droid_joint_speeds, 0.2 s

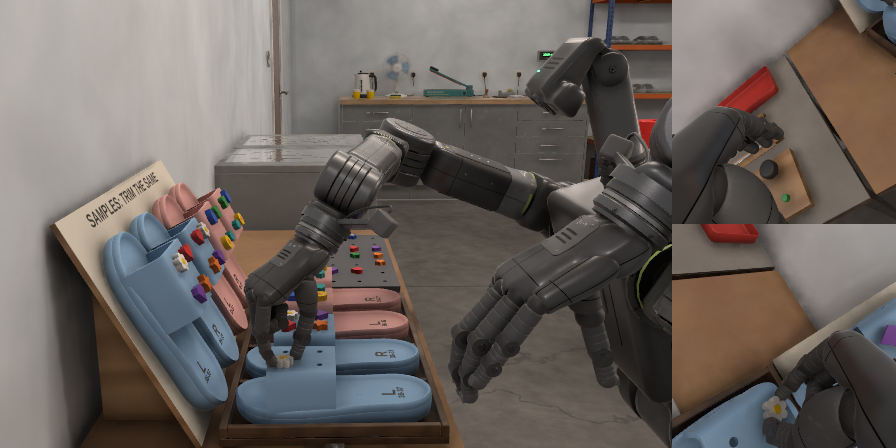R joints 128 -1 -97 75 85 -63 52, 580 161 87, 0 0 -100, 86 51 0, 8, tips 15 31 124, 15 64 126, 7 44 65, -10 42 57, -22 41 52. L joints 138 96 -69 123 99 -102 28, 359 419 185, 0 0 -100, -100 0 0, 96, tips 15 12 123, 21 -106 124, 4 -106 125, -13 -107 122, -28 -104 102. Torso joints 106. Base. Camera 530 908 432, -2 -97 -24, -100 2 0

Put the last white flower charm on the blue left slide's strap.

[0.00, 0.00, 0.00, 0.00, 0.00, 0.00, 0.00, 0.88, -0.002, -0.032, 0.004, -0.003, 0.034, 0.005, 0.000, 0.000, 0.000, 0.000, 0.000, 0.000, 0.000, 0.000, 0.000, 0.00, 0.00, 0.00, 0.00, 0.00, 0.00, 0.00, 0.00, 0.000, 0.000, 0.000, 0.000, 0.000, 0.000, 0.000, 0.000, 0.000, 0.000, 0.000, 0.000, 0.000, 0.000, 0.000, 0.000, 0.000, 0.000, 0.00]
